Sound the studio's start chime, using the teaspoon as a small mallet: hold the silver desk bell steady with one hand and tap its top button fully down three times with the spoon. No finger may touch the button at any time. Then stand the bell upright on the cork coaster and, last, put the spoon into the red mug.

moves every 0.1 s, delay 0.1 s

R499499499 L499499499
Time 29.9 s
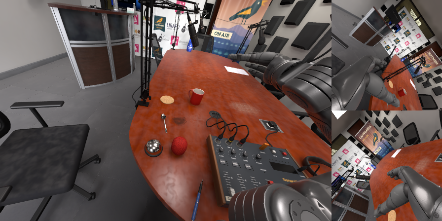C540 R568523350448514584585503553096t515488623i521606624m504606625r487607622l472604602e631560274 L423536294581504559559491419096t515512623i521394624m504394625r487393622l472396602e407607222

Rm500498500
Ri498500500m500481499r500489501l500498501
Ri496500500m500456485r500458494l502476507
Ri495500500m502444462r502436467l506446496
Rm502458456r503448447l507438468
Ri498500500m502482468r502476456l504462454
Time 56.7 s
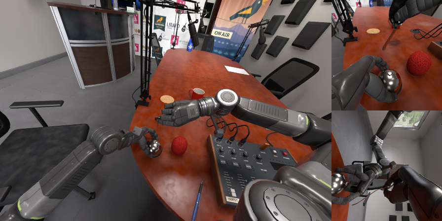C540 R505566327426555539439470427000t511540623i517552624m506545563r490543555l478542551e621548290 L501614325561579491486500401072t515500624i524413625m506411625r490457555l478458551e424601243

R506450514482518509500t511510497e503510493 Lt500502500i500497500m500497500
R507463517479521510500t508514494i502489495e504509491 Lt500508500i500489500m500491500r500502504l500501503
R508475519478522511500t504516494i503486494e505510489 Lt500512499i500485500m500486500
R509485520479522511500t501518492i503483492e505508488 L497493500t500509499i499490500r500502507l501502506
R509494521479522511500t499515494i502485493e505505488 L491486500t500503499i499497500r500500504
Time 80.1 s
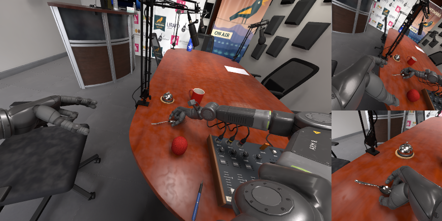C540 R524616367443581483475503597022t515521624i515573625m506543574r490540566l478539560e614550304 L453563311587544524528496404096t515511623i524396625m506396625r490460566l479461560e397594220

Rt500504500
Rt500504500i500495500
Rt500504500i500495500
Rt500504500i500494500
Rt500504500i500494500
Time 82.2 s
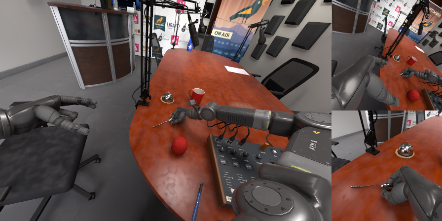C540 R524616367444581483475504597000t515539622i517553623m506545563r490541557l478541552e614550304 L453563311587544524528496404096t515511623i524396625m506396625r490460566l479461560e397594220

R506464507504501495500t502508498r499501499l500501499
R514454514509503487500
R521448523515505480500t502510497i501492497r499501499
R527448529517506477500t501508497i501493497r500502499
R529452533517505477500t502511496i502490496
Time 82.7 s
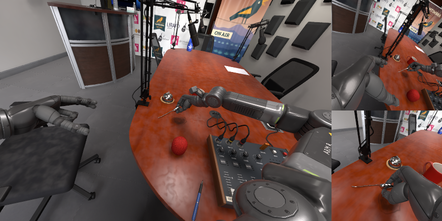C540 R534594378466594503481490598000t515540623i517553623m506545563r490543556l478542551e615546301 L453563311587544524528496404096t515511623i524396625m506396625r490460566l479461560e397594220

R530456535517505477500t502513495i502487495r500501500
R532458536517505477500t503516493i503484493
R533460536517506476500t503519492i504482491
R534462537518506476500t503521490i504480489
R533464537518505475500t503522490i504479489
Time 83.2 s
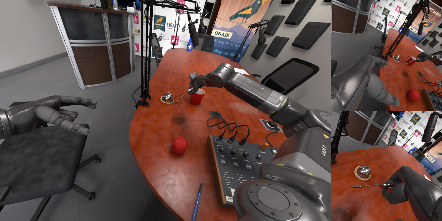C540 R550576396501596528482472594000t515540623i517552623m506545562r490543556l478542551e612551306 L453563311587544524528496404096t515511623i524396625m506396625r490460566l479461560e397594220

R533467537519505475500t504523489i505478489
R531471535519506474500i504478489
R528477532519506475500
R524483528518505475500
R519490522516504477500
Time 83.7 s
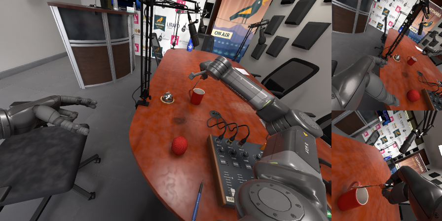C540 R566563414542574553475454585000t516540623i517552624m506545562r490543556l478542551e606557312 L453563311587544524528496404096t515511623i524396625m506396625r490460566l479461560e397594220

R513496516515504480500e496504504
R508502509512503486500t503520491i503481490
R504506504508502491500t503512496i502488495
R502507501503501495500t502508497i501493497
Ri500492497
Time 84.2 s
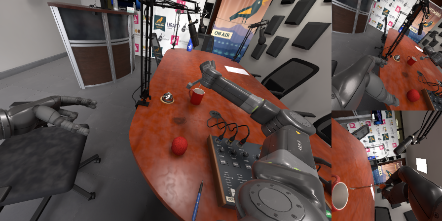C540 R571564419559553561467447578000t516539623i518553624m506545562r490543556l478542551e605558313 L453563311587544524528496404096t515511623i524396625m506396625r490460566l479461560e397594220

hold
R500498498501500500500t502509497i501492497
hold
hold
R501505501
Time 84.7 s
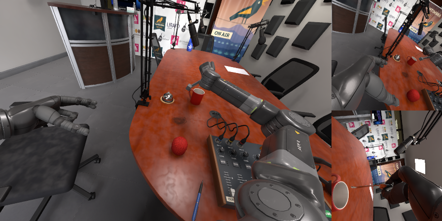C540 R571564419559553561467447578000t516539623i517553624m506545562r490543556l478542551e605558313 L453563311587544524528496404096t515511623i524396625m506396625r490460566l479461560e397594220

R502513502
R503522502
R502526500
R501527499
R500526499
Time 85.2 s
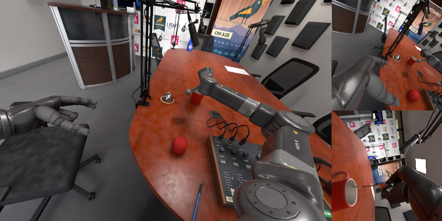C540 R572575420559553561467446578000t516539623i517553624m506545562r490543556l478542551e605559313 L453563311587544524528496404096t515511623i524396625m506396625r490460566l479461560e397594220

R499524499
R499521499
R500519498
R501516498
R500514498
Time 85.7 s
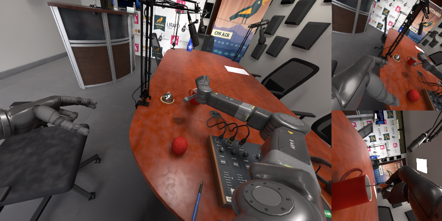C540 R572586420559553561467447578000t516539623i517553624m506545562r490543556l478542551e605561313 L453563311587544524528496404096t515511623i524396625m506396625r490460566l479461560e397594220

R500511499
R500509499
R500506499
hold
hold
